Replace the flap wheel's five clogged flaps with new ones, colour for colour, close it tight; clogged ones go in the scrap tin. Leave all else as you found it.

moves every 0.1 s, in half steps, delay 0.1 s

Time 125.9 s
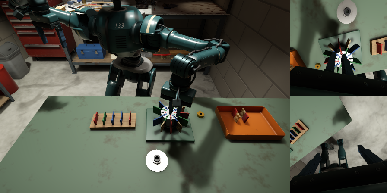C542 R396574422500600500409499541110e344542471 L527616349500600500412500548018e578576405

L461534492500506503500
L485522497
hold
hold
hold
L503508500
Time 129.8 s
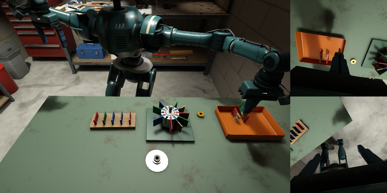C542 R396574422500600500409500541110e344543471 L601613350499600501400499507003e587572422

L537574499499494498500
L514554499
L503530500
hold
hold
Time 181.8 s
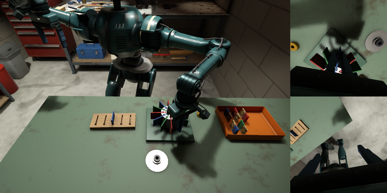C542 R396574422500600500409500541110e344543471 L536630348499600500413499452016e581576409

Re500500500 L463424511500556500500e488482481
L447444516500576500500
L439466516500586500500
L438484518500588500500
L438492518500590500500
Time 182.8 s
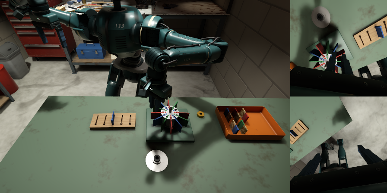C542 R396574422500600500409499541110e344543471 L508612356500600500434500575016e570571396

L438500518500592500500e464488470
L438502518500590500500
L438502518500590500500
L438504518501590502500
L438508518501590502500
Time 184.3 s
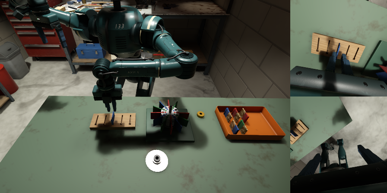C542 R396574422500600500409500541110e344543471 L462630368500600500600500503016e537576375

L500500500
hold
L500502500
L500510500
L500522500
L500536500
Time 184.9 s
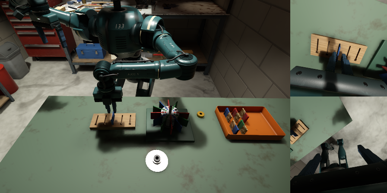C542 R396574422500600500409500541110e344543471 L462632368499600499600501502016e537576375

L498546501e497514500
L498540501e497508500
L500528500500500500484e500508500
L500516500
L500506500
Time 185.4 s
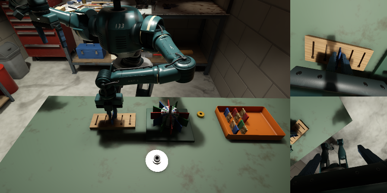C542 R396574422500600500409500541110e344543471 L462641368500600499600500502011e537580375

hold
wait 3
L500498500
L500492500
L500480500
L500466500
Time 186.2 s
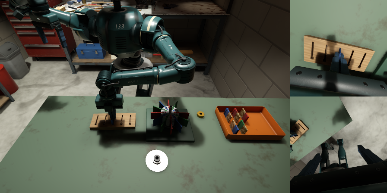C542 R396574422500600500409500541110e344543471 L462641368500600500600500502003e537580375

L502442499
L502422499500498500500
L507408500500484500500
L517402499500468500500
L531414501502442499500e526458510
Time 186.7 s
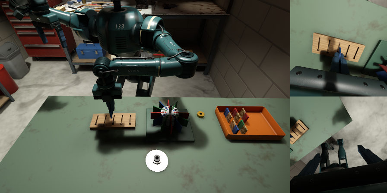C542 R396574422500600500409500541110e344543471 L463625368499600499600501506003e538573376

L544432501502420499500e538462516
L548454501500410500500
L548470501500410500500
L548482501500408500500
L548488501500408500500
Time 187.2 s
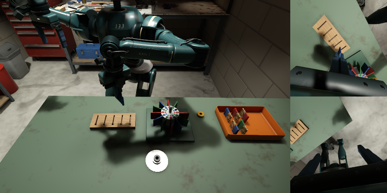C542 R396574422500600500409500541110e344543471 L474608368499600499573501568003e547566380

L548492501502408499500
L548496501502408499500e541498524
L547498499500408500500e544496527
L548500501500408500500
L548500501500408500500
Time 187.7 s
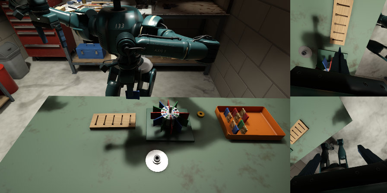C542 R396574422500600500409500541110e344543471 L487606368499600500496500600003e558566386

L548500501500408500500
L548500501500410500500
L548500501500410500500
L548500501500408500500
L548500501502408499500
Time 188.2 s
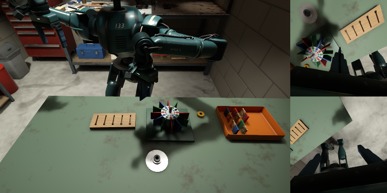C542 R396574422500600500409500541110e344543471 L500606369499600500423500564003e569568395

L547500502502408499500
L546500500500408500500
L548502501499408498500
L548502501500408500500
L548502501500408500500
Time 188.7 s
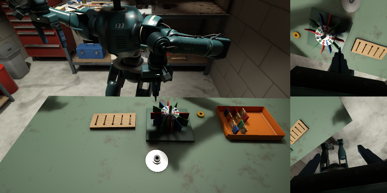C542 R396574422500600500409500541110e344543471 L513606369500600500401500484003e577571403

L548502501500408500500
L548504501500408500500
L548504501500408500500
L548506501500408500500
L548508501500410500500
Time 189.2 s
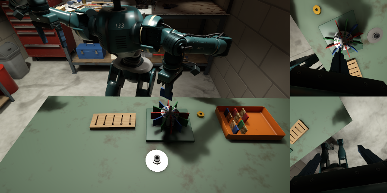C542 R396574422500600500409500541110e344543471 L526607369499600500447499415003e583573413

Re502500499 L547510499500410500500e516516533
L546514500500408500500
L546524500499410498500
L541536501502420499500
L526544500500450500500
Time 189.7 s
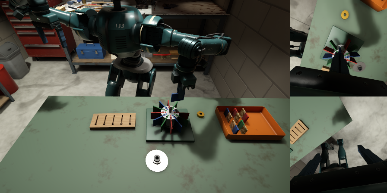C542 R396574422500600500409500541110e344543471 L538611370499600499528499404003e588577423

L508544501
L501528502
hold
hold
L499500498
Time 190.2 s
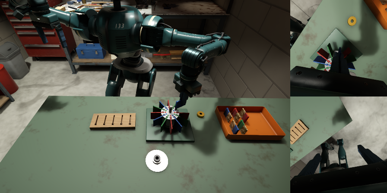C542 R396574422500600500409500541110e344543471 L542619370500600499548500412003e589578428

hold
hold
L502504499
L502508499
L500510500
L500510500
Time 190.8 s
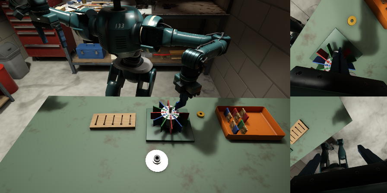C542 R396574422500600500409500541110e344543471 L542620370500600499548500412003e589578427

L500510500
hold
L500504500
hold
hold
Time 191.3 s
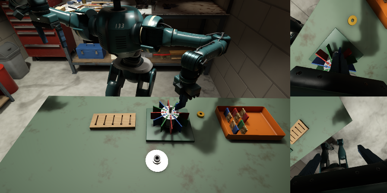C542 R396574422500600500409500541110e344543471 L542622370500600499548499412003e589578428

L500510500
L500522500
L500532500
L500538500e500504503
L498534501e500508503
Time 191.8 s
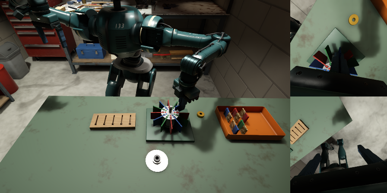C542 R396574422500600500409500541110e344543471 L542627370500600499548500412003e589577428

L500528500501500502513
L500516500
L501506502500500500500
hold
hold
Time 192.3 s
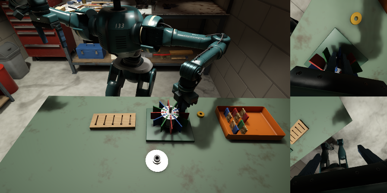C542 R396574422500600500409500541110e344543471 L542632370499600500548500412016e589578429

hold
L499494498
L500470500
L498440497500502500500
L489422479500518500500
L473420455500538500500
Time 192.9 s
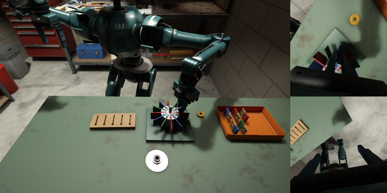C542 R396574422500600500409500541110e344543471 L542626370499600499548500412016e589578428

L457440427500560500500
L445464409499576498532
L440486400499584498500
L438500396500586500500
L438512396500586500500e426478413
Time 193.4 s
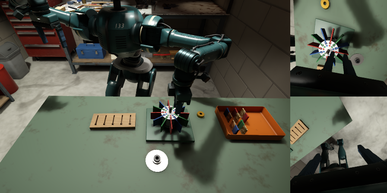C542 R396574422500600500409499541110e344543471 L530612350499600500493500400030e579572406

L439522398499584498500e423484423
L443536403497580500500e423494433
L448556413498572501500e426508443
L463578435497554500500e440516458
L477592460497536500500
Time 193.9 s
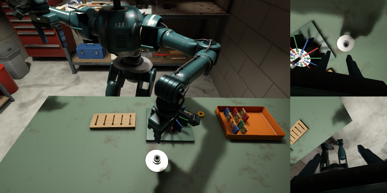C542 R396574422500600500409499541110e344542471 L515619324499600501428500431048e558570386

L490578480
L500556493500504500500
L502528499
hold
hold
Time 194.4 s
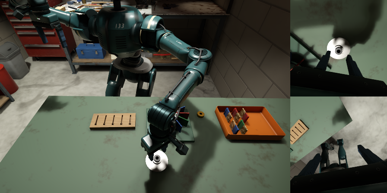C542 R396574422500600500409500541110e344543471 L512636319499600500417500444048e552575382

hold
L502510499
L502522499
L502538499
L502546499
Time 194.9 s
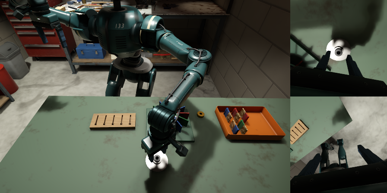C542 R396574422500600500409500541110e344543471 L512640319499600500417499444048e552576382

L499540498
L498528501498500501472
hold
L500504500
hold
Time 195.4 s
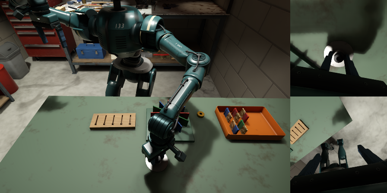C542 R396574422500600500409500541110e344543471 L512647319499600499417499444033e552579382

hold
L500500500
hold
L500498500
L500492500
L500474500
L500450500
Re500500500 L500418500e504466502
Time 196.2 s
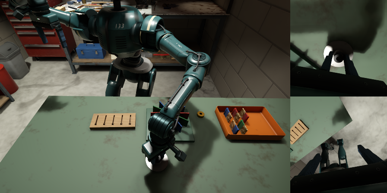C542 R396574422500600500409499541110e344543471 L512645319499600499417499444033e552578382

L501392502e503456500
L503382508
L507390519
L517402542
L526418566502500499500
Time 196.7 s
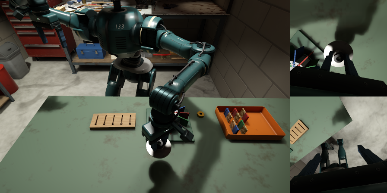C542 R396574422500600500409500541110e344543471 L513619320499600499417499444033e555569383

L530448578
L530478578
L534496583e560508552
L535502592e562510561
L538510602
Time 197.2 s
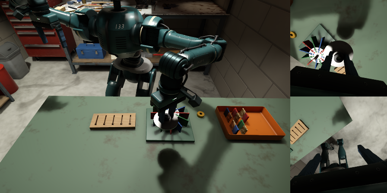C542 R396574422500600500409500541110e344543471 L520607340499600499417499444033e569568395

L537518603
L529524576
L515526546
L506518521
hold
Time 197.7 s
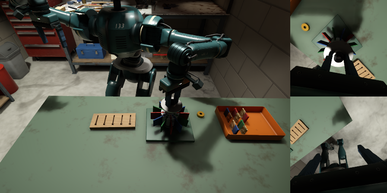C542 R396574422500600500409500541110e344543471 L528612361499600499417499444033e582573411

hold
hold
L500504500
L498508501
L498512501
L498512501
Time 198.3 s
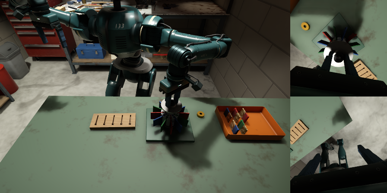C542 R396574422500600500409500541110e344543471 L528614362500600500417500444033e582574412

L500514500
L500512500
L500506500
hold
hold
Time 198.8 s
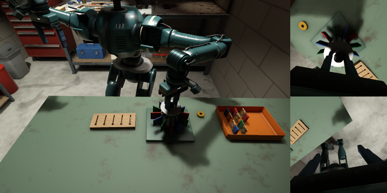C542 R396574422500600500409500541110e344543471 L528617362500600500417500444033e583574412

L500508500
L500516500
L500522500
L500524500498500501500
L500524500
